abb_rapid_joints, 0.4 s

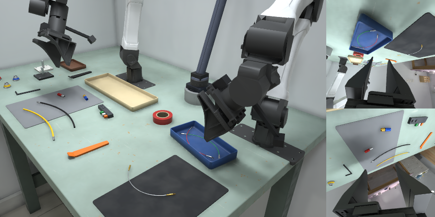R joints -24 -9 115 54 61 -20, 333 -343 924, 46 33 -82, -11 94 32, 75. L joints -14 -25 136 65 47 -88, 248 260 885, 22 -65 -73, 96 27 5, 39. Camera 701 592 1241, -59 -66 -47, -74 67 0
T_ROB_R: MoveAbsJ [-23.6,-9.1,115.4,54.4,60.9,-20.3], vmax, fine, tool0;
T_ROB_R: g_MoveTo 75.0;
T_ROB_L: MoveAbsJ [-13.9,-25.4,136.1,64.9,47.1,-87.8], vmax, fine, tool0;
T_ROB_L: g_MoveTo 39.5;

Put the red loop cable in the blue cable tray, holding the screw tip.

T_ROB_L: MoveAbsJ [-13.8,-26.3,126.0,76.6,47.1,-87.7], vmax, fine, tool0;
T_ROB_L: g_MoveTo 45.5;
